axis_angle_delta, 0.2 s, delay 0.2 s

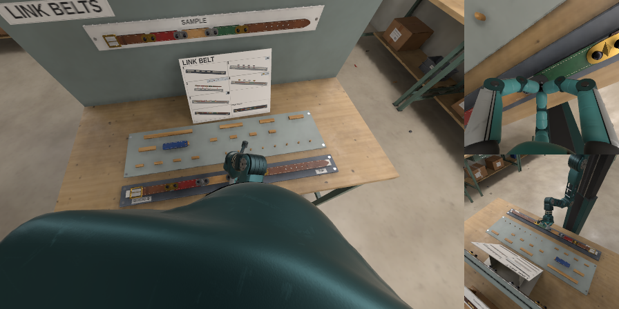R 348 91 38, 0 0 -100, -53 -85 0, 7, tips 0 -14 136, 10 6 136, -9 5 136. Base. Head 19 62. Camera 91 21 743, 44 15 -89, 33 -95 0

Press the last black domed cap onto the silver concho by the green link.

position: -0.1 0.0 -1.2; gripper: 0.0; thumb: 0.0 0.5 -0.3; index: -0.7 -0.4 -0.5; middle: 0.7 -0.4 -0.5
base: 0.0 0.0 0.0
head: -0.1 0.0
